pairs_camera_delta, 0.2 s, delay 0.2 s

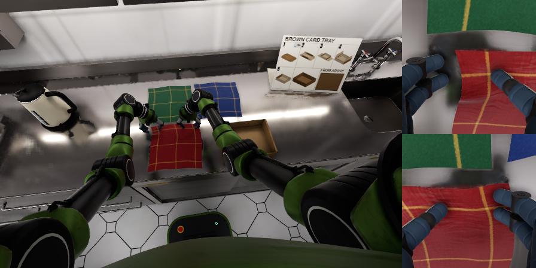R -64 -45 1002, 0 48 88, 99 -9 5, 51, tips 0 -33 146, 12 35 147, -12 35 147. L -261 -27 992, 0 48 88, 100 -9 5, 50, tips 0 34 146, 12 -36 147, -12 -31 147. Base. Camera 873, 0 -48 -88

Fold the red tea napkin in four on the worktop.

R: position x=+3 y=-7 z=-26 rotation rx=-0.2 ry=+1.5 rz=+2.7 grip=-2 thumb thumb_x=+0 thumb_y=+0 thumb_z=+0 index index_x=+0 index_y=-2 index_z=+0 middle middle_x=+0 middle_y=-2 middle_z=+0 | L: position x=+2 y=-8 z=-27 rotation rx=-0.2 ry=-1.1 rz=-2.6 grip=-18 thumb thumb_x=+0 thumb_y=-12 thumb_z=-2 index index_x=+0 index_y=+12 index_z=-1 middle middle_x=+0 middle_y=+9 middle_z=-1 | base forward=+0 left=+0 turn_left=+0.0
